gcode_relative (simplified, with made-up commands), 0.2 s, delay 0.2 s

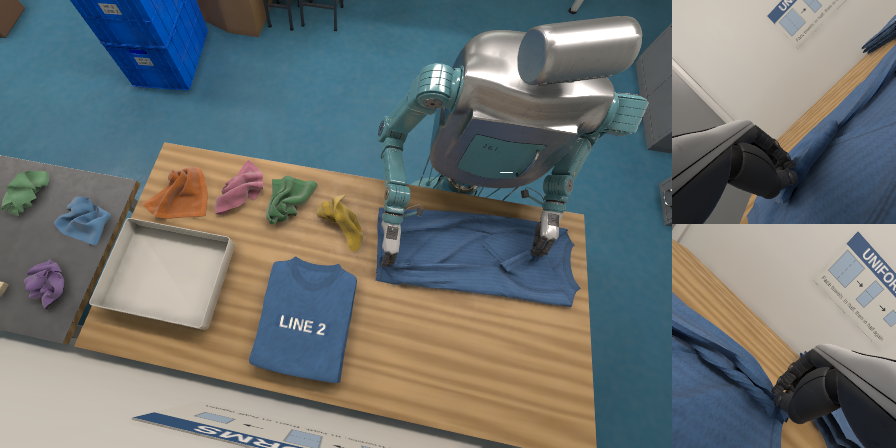R 461 -265 819, 37 0 -93, 93 0 37, 0, tips 14 47 121, 22 54 124, 4 56 124. L 334 208 828, 51 1 -86, -86 0 -51, 0, tips 17 -43 123, 21 -56 125, 6 -53 124. Base. Camera 816 -358 1982, -36 -8 -93, -20 98 -1

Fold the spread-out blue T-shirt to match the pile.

T1 G91 G1 X0.3 Y0.4 Z-0.8
